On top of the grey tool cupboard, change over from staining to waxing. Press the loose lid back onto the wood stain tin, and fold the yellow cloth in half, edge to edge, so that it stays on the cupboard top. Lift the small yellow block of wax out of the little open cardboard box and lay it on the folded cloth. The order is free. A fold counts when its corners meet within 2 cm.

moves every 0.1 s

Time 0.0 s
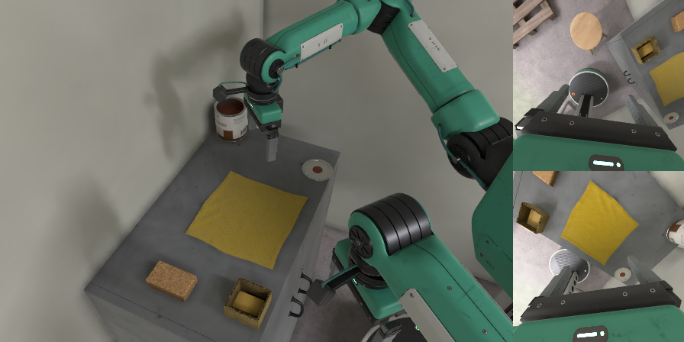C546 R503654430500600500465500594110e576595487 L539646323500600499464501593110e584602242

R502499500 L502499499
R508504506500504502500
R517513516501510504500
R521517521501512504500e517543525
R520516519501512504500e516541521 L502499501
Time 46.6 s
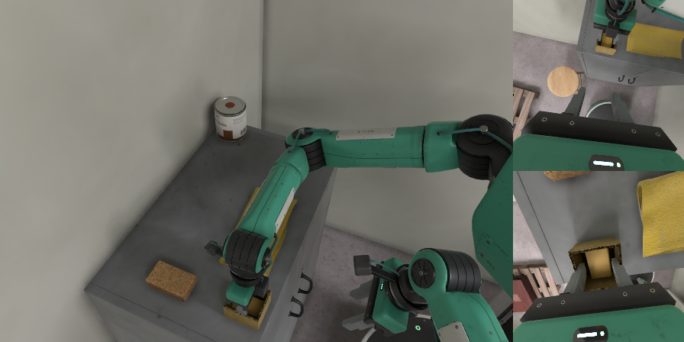C546 R495715357500600500539500592050e534670443 L544670334459590517539500592050e583630234

R501505500
R501504500
R502504499
R501504499
R501498500
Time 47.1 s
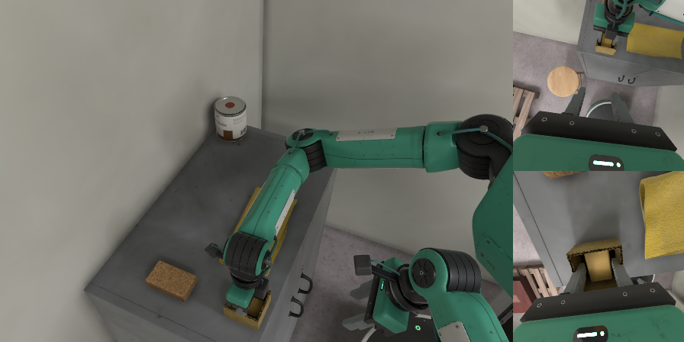C546 R495717358500600500539500592050e534671443 L544670334459590517539500592050e583630234

R501498500
hold
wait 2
R502499499
R502499499500500500460
R502499499500500500460
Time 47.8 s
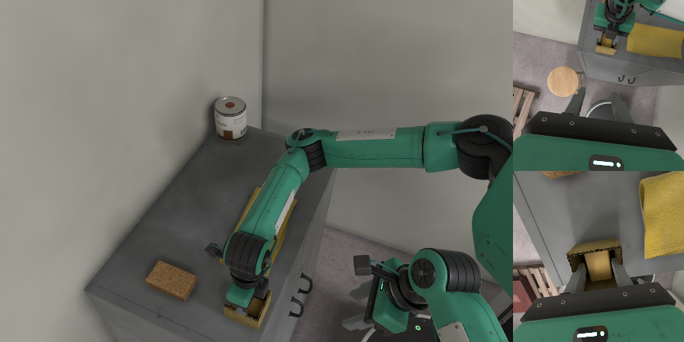C546 R495717358500600500539500592050e534671443 L544670334459590517539500592050e583630234

R501499499500500500460
R501499499500500500490
R501499500500500501490
R501500500500500501490
R501501500
hold
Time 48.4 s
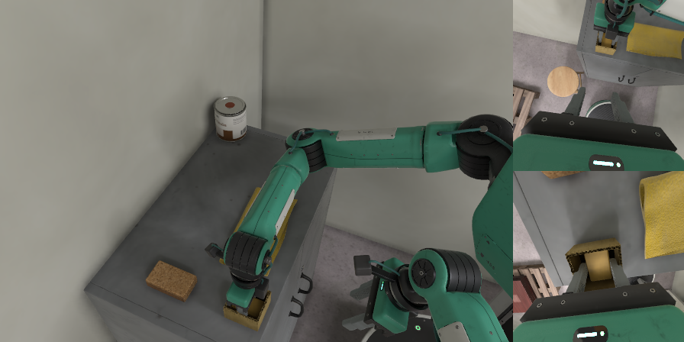C546 R495717358500600500539500592044e534671443 L544670334459590517539500592050e583630234

hold
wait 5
R501492500
R501483500
R502472499
R503465501
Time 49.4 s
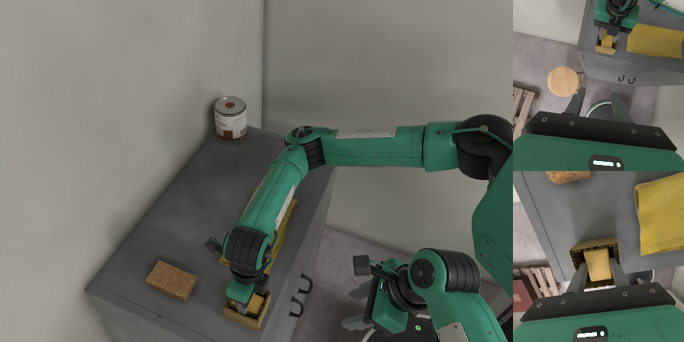C546 R495711358499600500539501592044e533668443 L544671334459590517539500592050e583630234

R504464513
R505468528
R507481542
R509493550
R510499552
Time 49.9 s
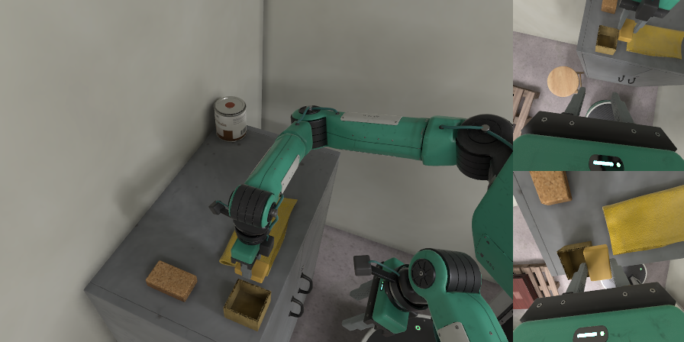C546 R498698375499600499539501592044e538661458 L544670334459590517539500592050e583630234

R509500552
R509499552501499500500
R509500552
R509504551
R508510547
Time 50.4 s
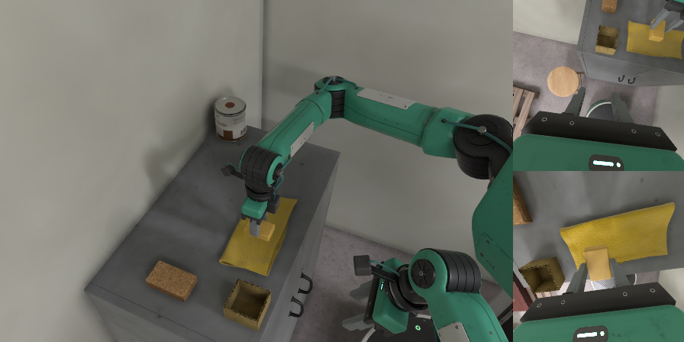C546 R502700404499600500538500592044e555653481 L544670334459590517539500592050e583630234

R506520535
R504527521
R503525511
R502517507
R502509504
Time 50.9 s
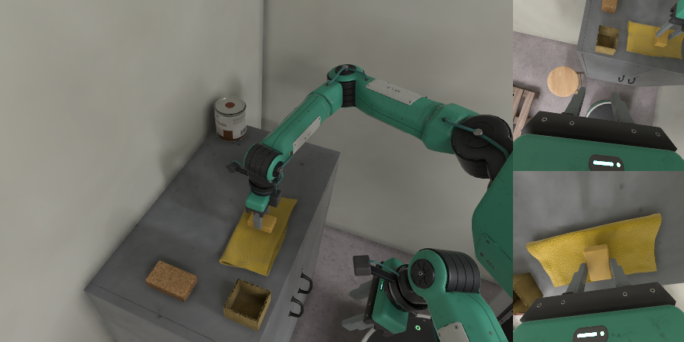C546 R504712416500600500538500592044e564651488 L544671334460590517539500592050e583630234

hold
hold
R501498499
hold
R501501499
R501503499
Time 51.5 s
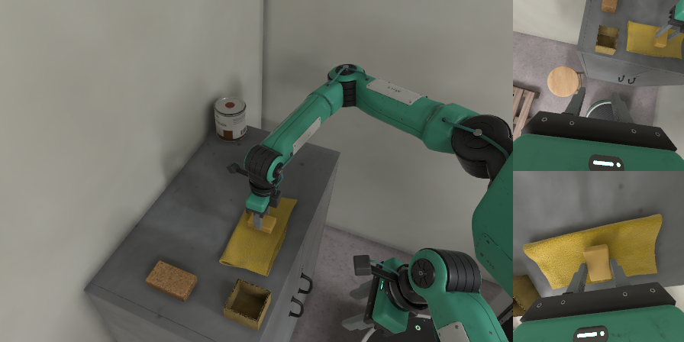C546 R504713416500600500538500592044e564651488 L544671334459590517539500592050e583630234

R501504500
R501504500
R502504499
R502504499
R501504499
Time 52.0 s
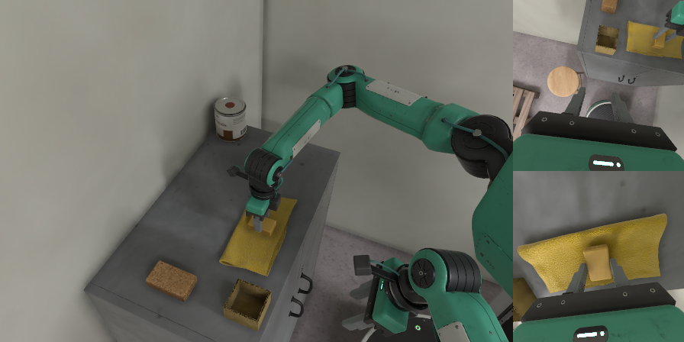C546 R504716416500600500538500592044e564651488 L544670334459590517539500592050e583630234

R501498499
hold
R501499499
hold
hold
hold
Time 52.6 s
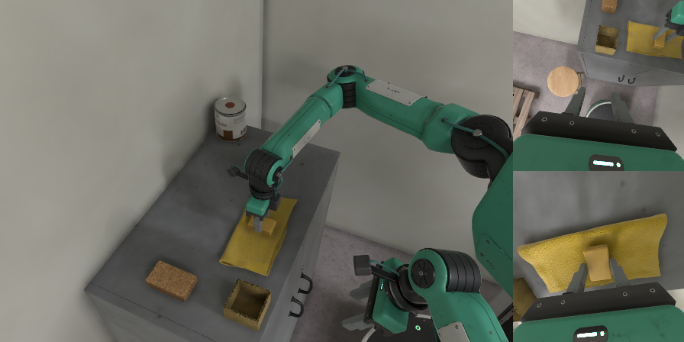C546 R504716416500600500538500592044e564651488 L544670334459590517539500592050e583630234

R501499499500500500521
hold
hold
hold
hold
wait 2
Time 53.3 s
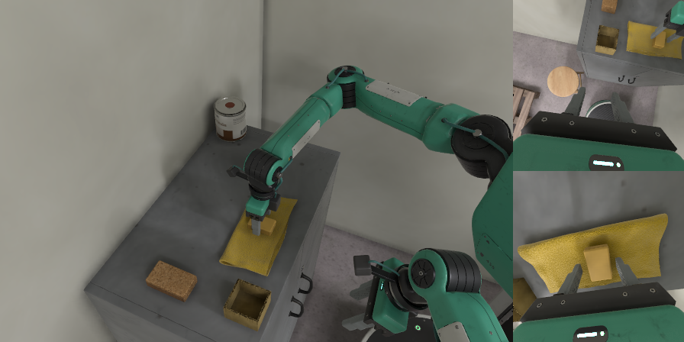C546 R504716416500600500538500592065e564652488 L544671334459590517539500592050e583630234

R502492500
R502483500
R503473502
R505467504
R509461509
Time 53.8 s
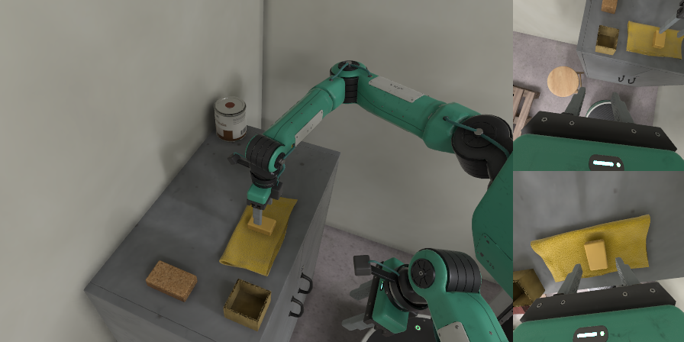C546 R505704417500600500538500592065e565648489 L544671334459590517539500592050e583630234

R514458515
R518460522
R522464526
R523469526
R522473525
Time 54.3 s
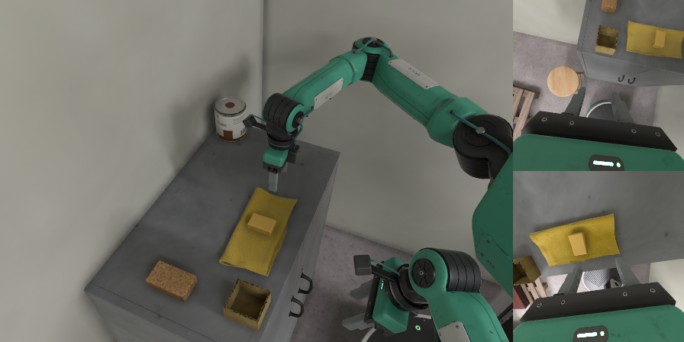C546 R515685430500600500538500592065e578636497 L544670334459590517539500592050e583630234

R518477521
R515482517
R509490510
R504496503
hold
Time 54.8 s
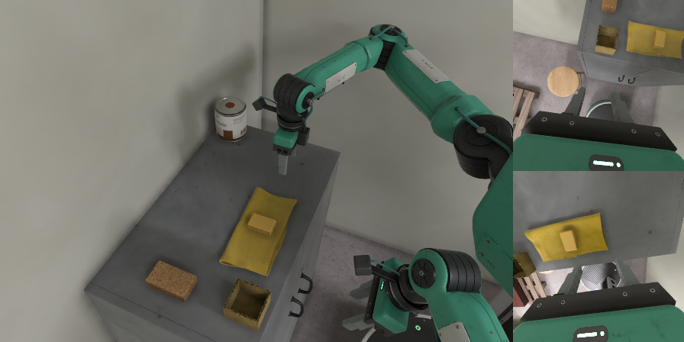C546 R520679437500600500538500592065e588628501 L544670334459590517539500592050e583630234

R501499499
hold
hold
hold
hold
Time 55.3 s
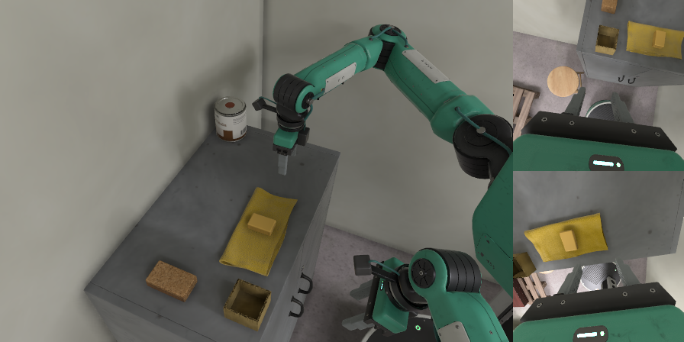C546 R520678437500600500538500592065e588629501 L544670334459590517539500592050e583630234

hold
hold
hold
hold
hold
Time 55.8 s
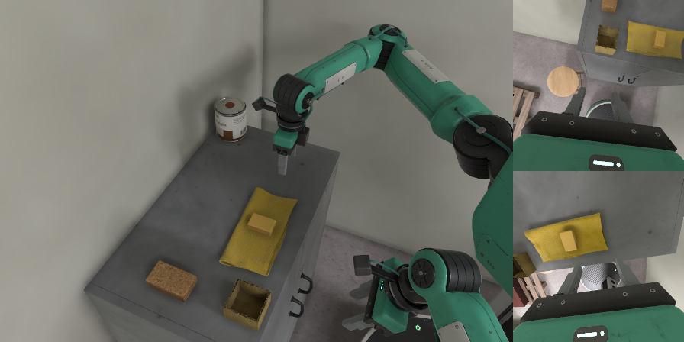C546 R520679437500600500538500592065e588629501 L544671334459590517539500592050e583630234

done
